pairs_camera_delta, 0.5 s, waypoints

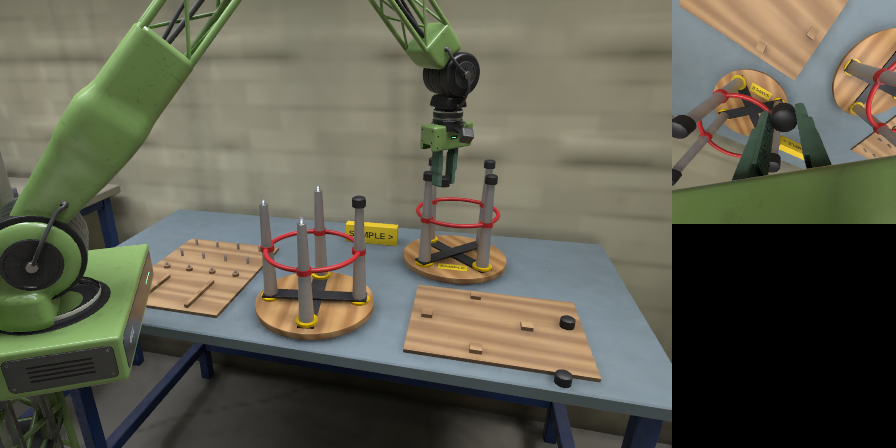R 244 -89 1059, 2 93 38, -85 21 -47, 29. Base. Camera 584, -2 -93 -37

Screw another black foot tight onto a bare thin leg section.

position x=-142 y=-13 z=-12 rotation rx=-0.5 ry=-21.8 rz=-8.3 grip=-27 | base forward=+0 left=+0 turn_left=+0.0
